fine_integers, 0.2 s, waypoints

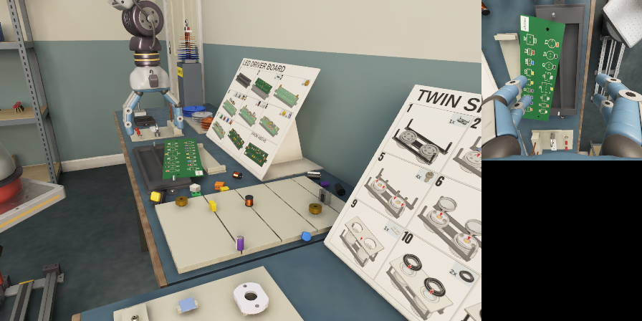R 625 -208 122, 1 -1 -100, -69 72 -1, 107, tips 18 -61 147, 18 61 146, -18 61 146, -18 -61 146. Base. Camera -45 -692 339, 87 32 -37, 35 -94 0
62458,-20781,12198,-11708,29074,-131,10675,1842,-6147,14670,1842,6128,14641,-1842,6128,14640,-1842,-6114,14647,0,0,0

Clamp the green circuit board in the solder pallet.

62458,-20781,10198,-11703,29072,-126,10641,1842,-6113,14592,1842,6166,14633,-1842,6166,14633,-1842,-6152,14640,-23,-20,0
